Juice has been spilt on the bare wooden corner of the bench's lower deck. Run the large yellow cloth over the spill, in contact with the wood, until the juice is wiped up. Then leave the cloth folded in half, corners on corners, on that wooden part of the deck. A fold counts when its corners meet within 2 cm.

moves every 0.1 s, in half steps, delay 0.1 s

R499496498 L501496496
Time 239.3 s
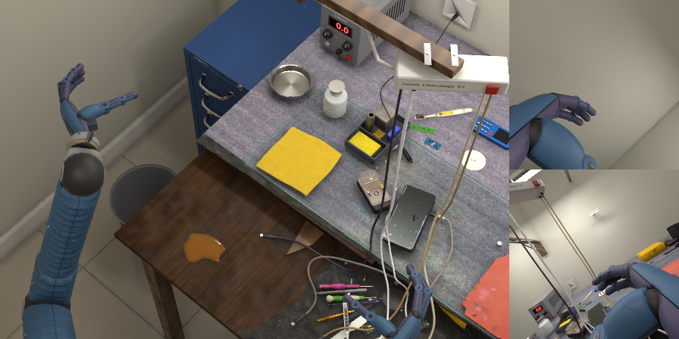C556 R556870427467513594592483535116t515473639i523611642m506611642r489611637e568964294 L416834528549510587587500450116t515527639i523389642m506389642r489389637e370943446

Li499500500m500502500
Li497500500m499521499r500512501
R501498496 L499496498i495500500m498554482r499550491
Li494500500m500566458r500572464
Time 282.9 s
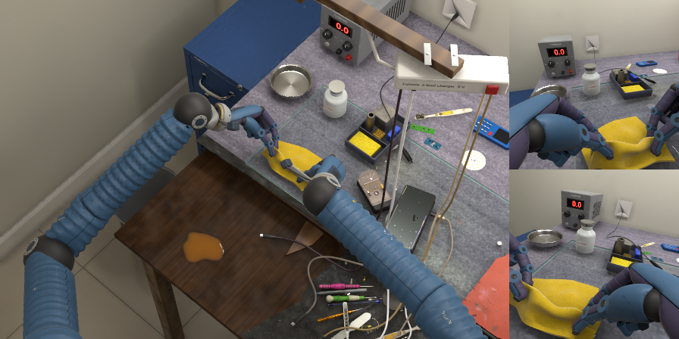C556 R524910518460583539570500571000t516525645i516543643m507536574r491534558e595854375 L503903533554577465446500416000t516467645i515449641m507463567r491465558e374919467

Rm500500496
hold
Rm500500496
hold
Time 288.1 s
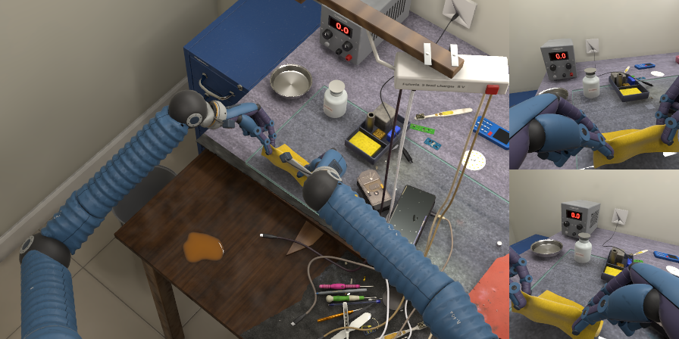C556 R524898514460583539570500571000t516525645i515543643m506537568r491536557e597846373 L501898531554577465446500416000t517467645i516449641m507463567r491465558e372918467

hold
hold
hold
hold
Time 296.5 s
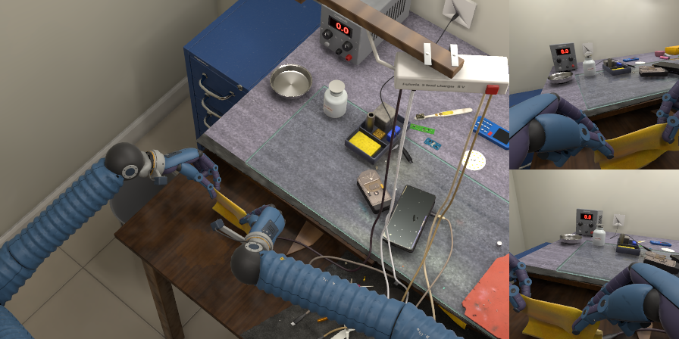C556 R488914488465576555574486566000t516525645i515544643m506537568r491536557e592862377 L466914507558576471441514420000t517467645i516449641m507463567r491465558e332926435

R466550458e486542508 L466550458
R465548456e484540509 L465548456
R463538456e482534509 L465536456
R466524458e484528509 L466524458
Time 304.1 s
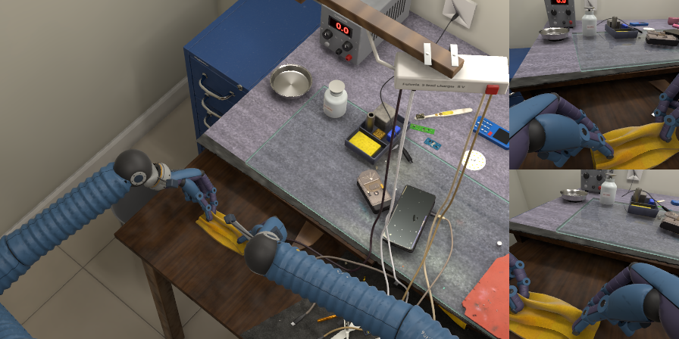C556 R489926485451582530570517569000t516525645i516543643m506537568r491536557e594865375 L465926502546576454446483418000t517467645i516449641m507463567r491465558e330918440

hold
hold
hold
hold
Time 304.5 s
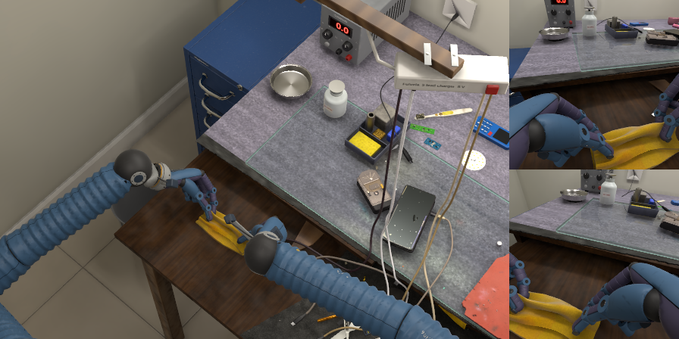C556 R489926485451582530570517569000t516525645i516543643m506537568r491536557e594865375 L465926502546576454446483418000t517467645i516449641m507463567r491465558e330918440

hold
hold
hold
hold
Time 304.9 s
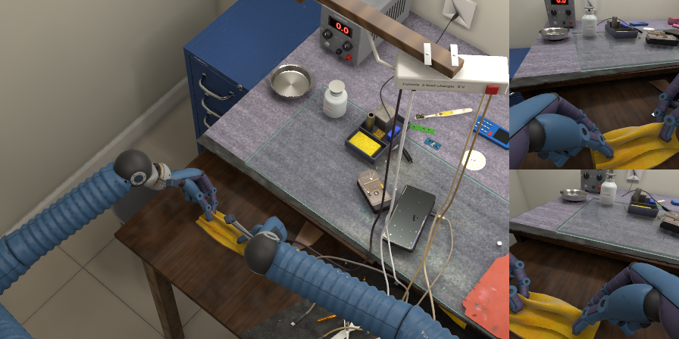C556 R489926485451582530570517569000t516525645i516543643m506537568r491536557e594865375 L465926502546576454446483418000t517467645i516449641m507463567r491465558e330918440

hold
hold
hold
hold
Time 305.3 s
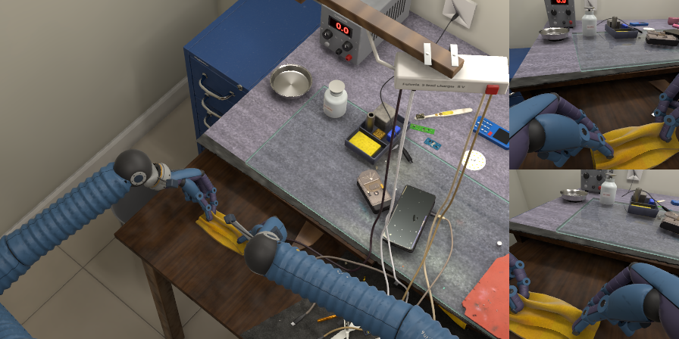C556 R489926485451582530570517569000t516525645i516543643m506537568r491536557e594865375 L465926502546576454446483418000t517467645i516449641m507463567r491465558e330918440

hold
hold
hold
hold
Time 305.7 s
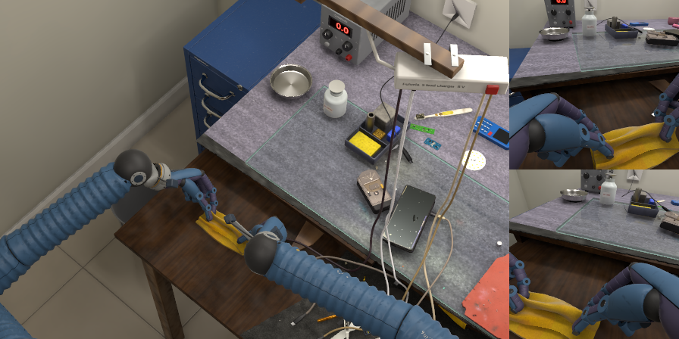C556 R489926485451582530570517569000t516525645i516543643m506537568r491536557e594865375 L465926502546576454446483418000t517467645i516449641m507463567r491465558e330918440

hold
hold
hold
L502496501
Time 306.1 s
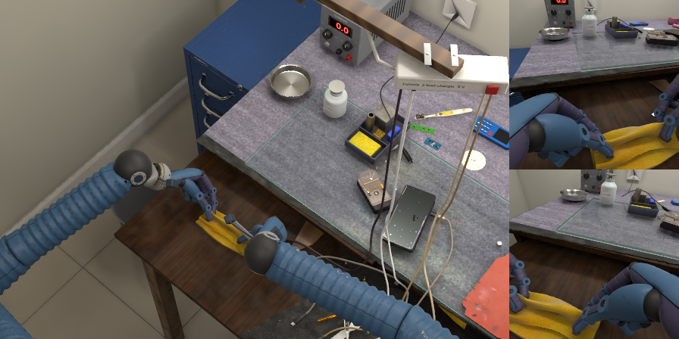C556 R489926485451582530570517569000t516525645i516543643m506537568r491536557e594865375 L465926502546576454446483418000t517467645i516449641m507463567r491465558e330918440

L505496505
R501496498 L505496505
L505496503
L504496501
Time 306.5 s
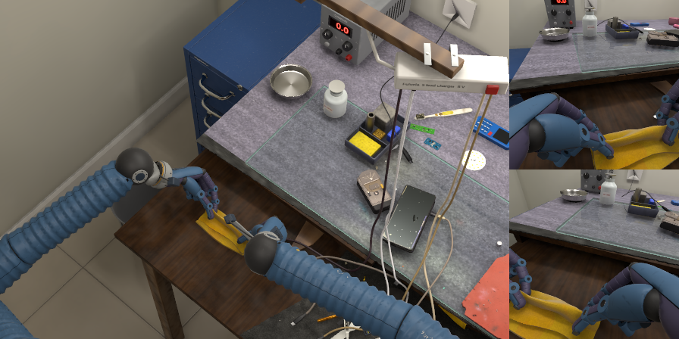C556 R489926485451582530570517569000t516525645i516543643m506537568r491536557e594865375 L466926503546576454446483418000t517467645i516449641m507463567r491465558e331918442

hold
hold
hold
Rt500518499i503484491m501499499r500499501 Lt499485498i501513494m500501500r500500501
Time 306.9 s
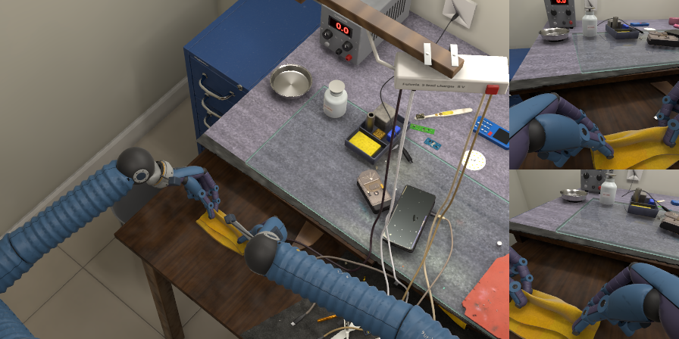C556 R489926485451582530570517569000t516525645i516543643m506537568r491536557e594865375 L466926503546576454446483418000t517467645i516449641m507463567r491465558e331918442

Rt499507500i501499496m500498504r500498505 L499496498t498498500i500502498m500500502r500502505
Rt499496500i500517499m500497509r500498506 Lt498512500i500490500m500501507r500502506
Rt499491500i499521500m500498506r500496509 Lt498516500i500486501m500502508r500504509
Rt498489499i499520500r500497509 Lt498517499i500486501r500502508
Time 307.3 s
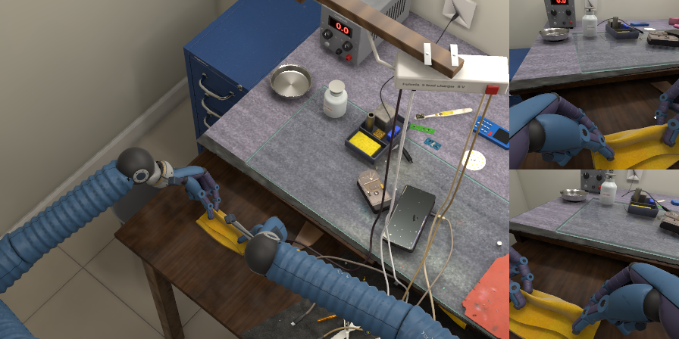C556 R489926485451582530570517569010t516521645i515558642m506535573r491533564e594865375 L466926504546576454446483418009t516476645i515440641m506465572r491468565e331918442

Rt498494499i500509500m500500503 Lt499508500i500494501r500501506
Rt499498499i501502500 Lt499502500m501500503
Rt499499500
Rt499499500m500500503 Lm500500503
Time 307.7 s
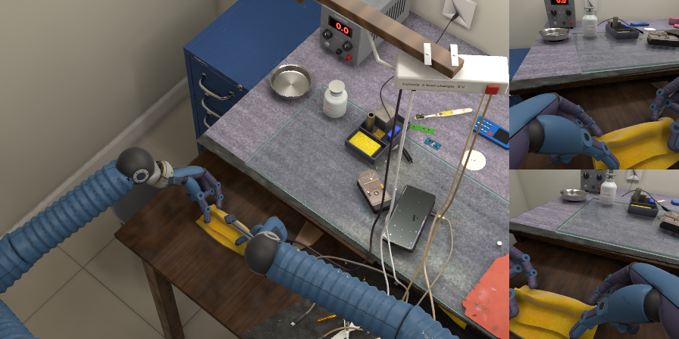C556 R489926485451582530570517569019t516517644i515567642m506535575r491531571e594865375 L466926504546576454446483418019t516484645i515433642m507465574r491469571e331918442

R502496499i500499500 L502494499m500500503
R503494503 L505492503
R505492505m501500503 L505492505m500500503
R508490508 L508490508
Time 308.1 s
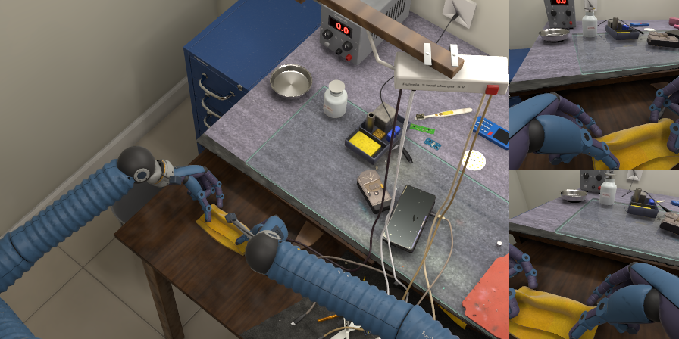C556 R489926486451582530570517569020t516516644i515566642m506535576r491531571e594864375 L467926504546576454446483418019t516484645i515434642m506465575r491469571e332918443

R513490511 L511490511
R514488513m500500503e497492503 L514486515m501500503
R514484515 L514484515
R514476513 L514476513
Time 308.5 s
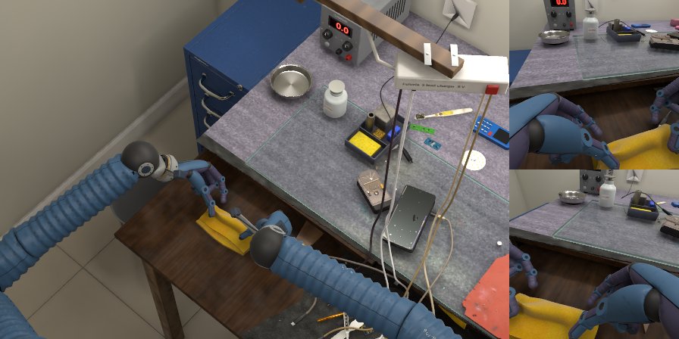C556 R492924489451582530570517569020t517516644i515566642m506535577r491531571e594862375 L470923508547576454446483418019t517484645i515434642m506465576r491469571e335917446

R510472508 L510474508m500500503
R507462502 L504462505
R506456492e504478499 L492456502
R508450477e512472491 L478448502
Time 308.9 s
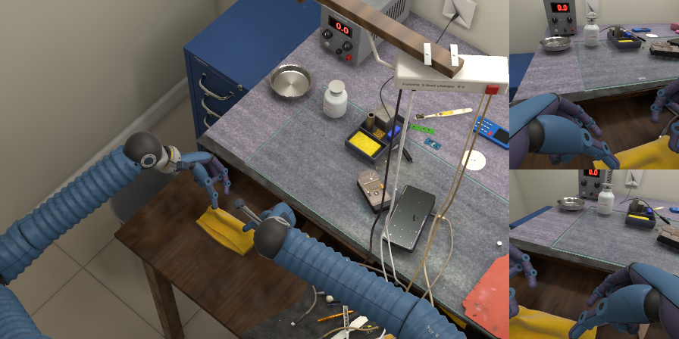C556 R494917490451582530570517569020t517516644i515566642m506535577r491531571e595859375 L470917510546576454446483418020t517484645i515434642m506465577r491469571e337915449

R510442460e520468482 L461442500e482480501
R510436445e526468474 L448438498
R507440436e528470472 L439440496
R506440432e527470470 L434440495
